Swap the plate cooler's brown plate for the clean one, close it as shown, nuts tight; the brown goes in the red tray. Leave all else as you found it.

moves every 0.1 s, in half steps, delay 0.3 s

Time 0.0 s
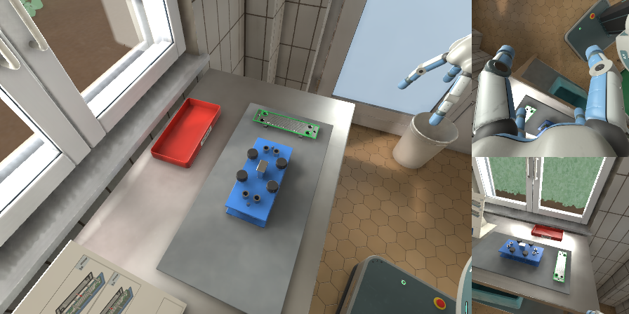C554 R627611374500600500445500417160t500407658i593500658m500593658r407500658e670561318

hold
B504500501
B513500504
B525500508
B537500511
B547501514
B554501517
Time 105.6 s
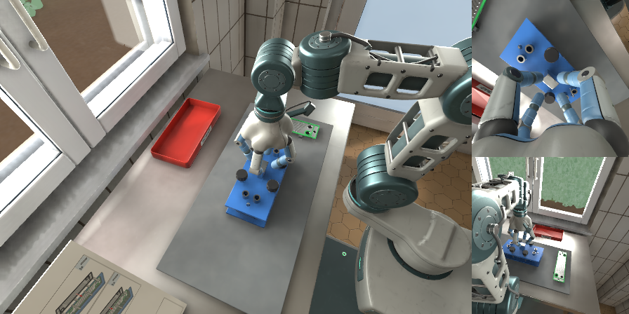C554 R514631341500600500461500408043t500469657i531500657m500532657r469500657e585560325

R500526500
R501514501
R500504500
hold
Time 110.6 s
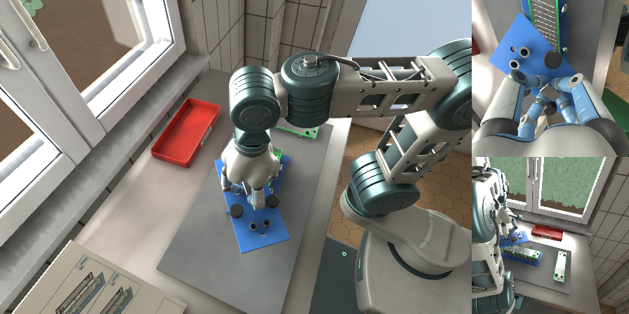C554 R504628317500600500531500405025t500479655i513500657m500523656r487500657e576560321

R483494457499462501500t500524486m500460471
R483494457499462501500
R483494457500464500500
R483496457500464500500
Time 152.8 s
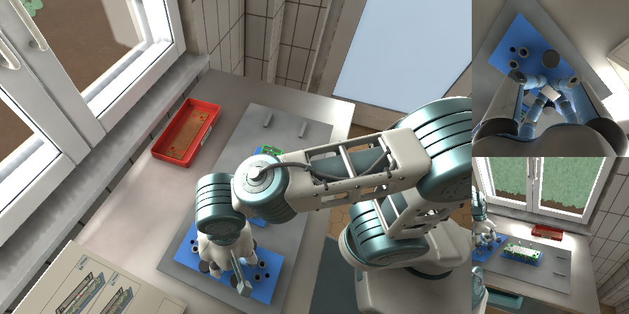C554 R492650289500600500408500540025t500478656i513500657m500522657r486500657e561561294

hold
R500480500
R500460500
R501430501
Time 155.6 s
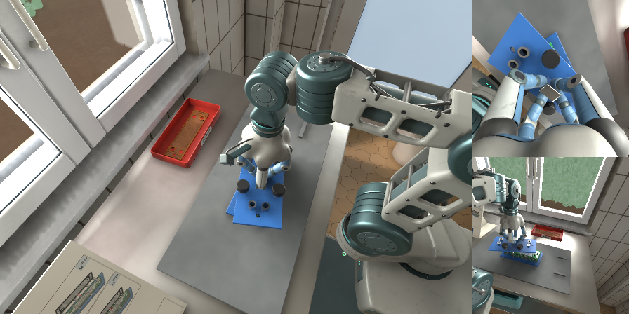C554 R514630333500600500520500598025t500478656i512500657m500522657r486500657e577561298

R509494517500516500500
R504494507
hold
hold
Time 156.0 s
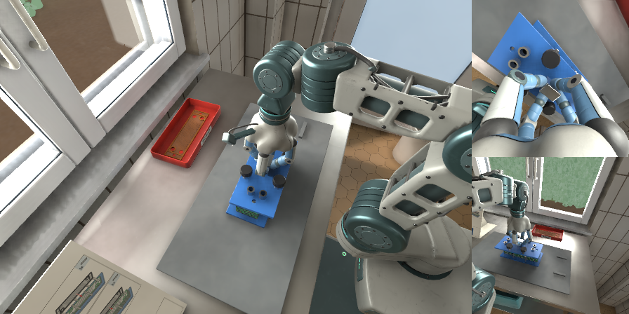C554 R517630339500600500538500593025t500478656i512500657m500522657r486500657e577561299

hold
hold
R490494504
R482498510
R483506509500502500500
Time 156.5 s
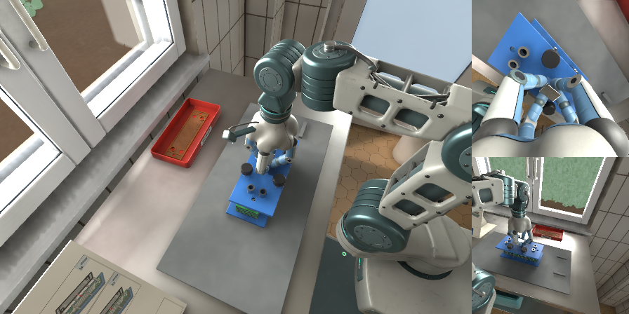C554 R517630340500600500539500592025t500478656i512500657m500522657r486500657e577561299

R494510503
R501508499
R501506499m500459470
R500506500
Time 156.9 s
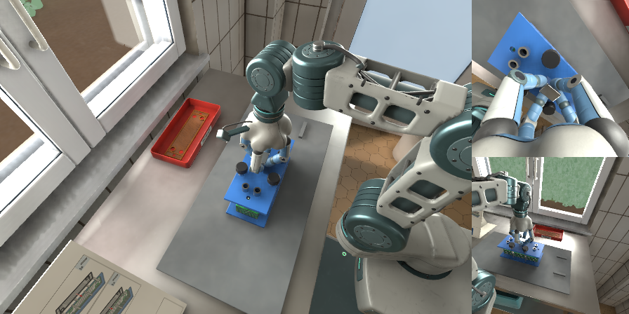C554 R514632341500600500540500592025t500478656i512500657m500522657r486500657e574561301

R500506500
R501504501
R503504500
R503504500
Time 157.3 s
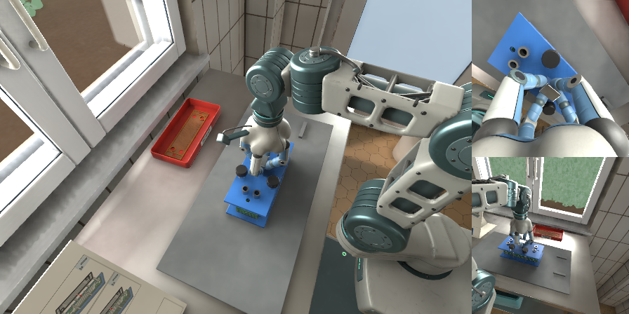C554 R514635341500600500540500592025t500478656i512500657m500522657r486500657e574561301

R500504500
R500500500
hold
hold
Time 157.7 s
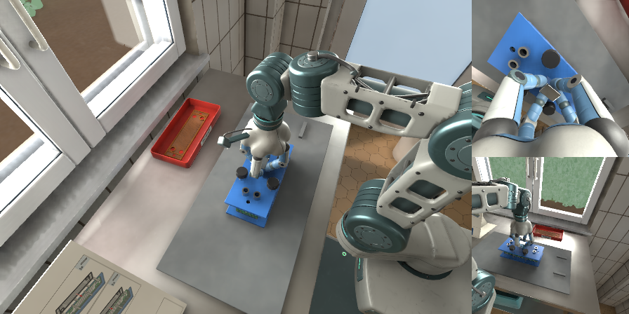C554 R514637341500600500540500592025t500478656i512500657m500522657r486500657e574561301

R501498499
R501504499
R500506500
R500510500t500519490i467501476m500467479r532501478
Rt500507497i488500494m500488495r512500494
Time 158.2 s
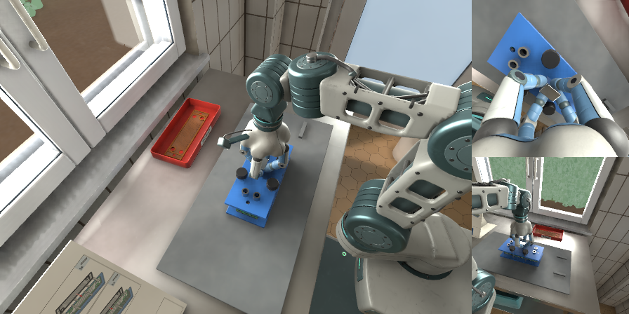C554 R514638341500600500540500592025t500478656i512500657m500522657r486500657e573561301

Rt500499500i501500500m500501500r499500500
R501500501t500497500i503500500m500503500r497500500
Rt500496499i505500499m500505499r495500499
Rt500490500i519500499m500510500r483500499
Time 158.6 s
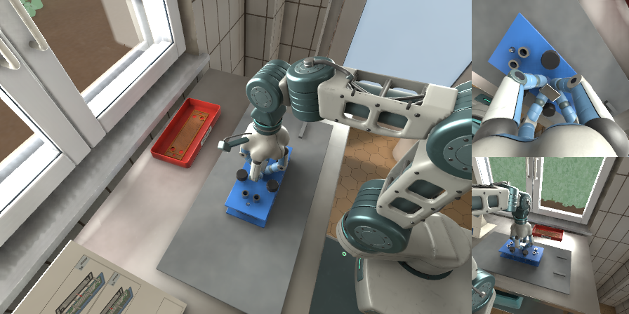C554 R514640341500600500540500592026t500477656i513500657m500522657r486500657e573560302

Rt500490501m500507500r485500500
Rt500496501i512500500m500503501r490500501
Rt500502501i503500501
hold
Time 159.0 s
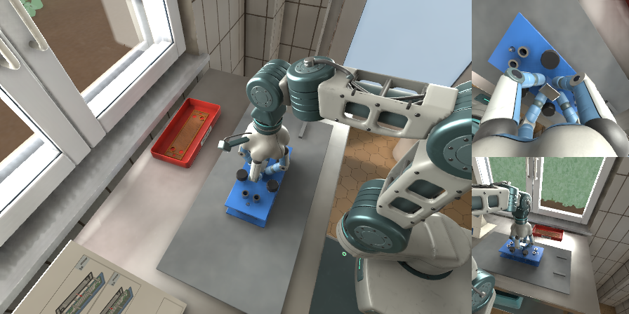C554 R514640341500600500540500592038t500471656i520500657m500528657r479500657e573560302

Ri499500500
hold
R500498500
R500488500
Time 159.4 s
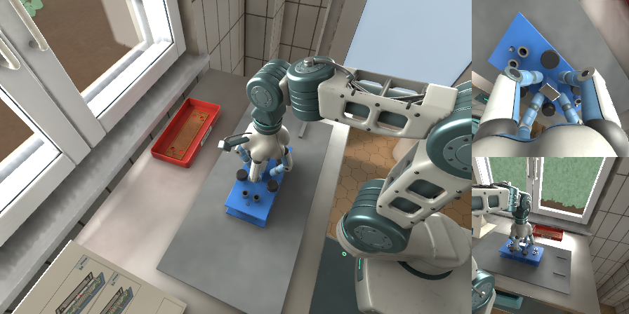C554 R514640341500600500540500592044t500469657i531500658m500531658r469500658e573561302

R500476500
R500464500
R500460500500492500500t500506500i494500500m500494500r506500500
R500470500500452500500t500512500i488500500m500488500r512500500
R503484500500408500500t500504500i496500500m500496500r504500500
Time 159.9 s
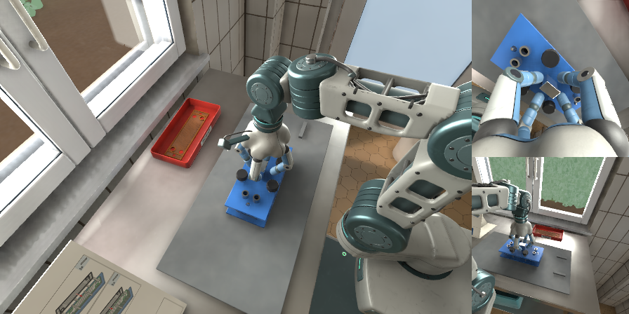C554 R514638341500600500540500592043t500469657i531500657m500531658r469500658e573561301

R506496503500388500500t500508497i487500495m500486495r513500495
R507500504500384500500t500504500i496500500m500495500r505500500
R510500504500384500500t500510496i486500494m500486494r515500494
R511500505499384499500t500518490i474500484m500474484r526500484
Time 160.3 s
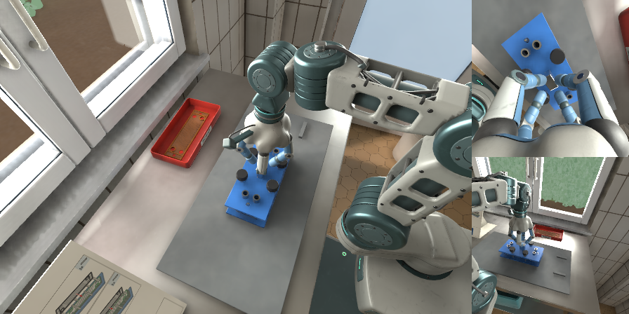C554 R514631341500600500506500600027t500477658i523500658m500524658r476500658e575561303

R511498505500384500500t500502499i496500498m500496498r504500498
R514500505500384500500t500500501i498500500m500496499r502500499
R516500504500384500500t500492504i508500504m500507504r492500504
R517500505500384500500t500496502i504500503m500503502r496500503
